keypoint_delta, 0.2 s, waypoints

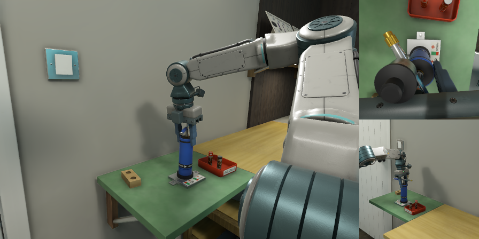R 30 214 663, 12 98 15, 78 0 -63, 45. Base. Camera 1174, 1 21 98, 100 -3 0

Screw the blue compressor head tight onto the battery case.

R492501510547500491483500468 B500500500
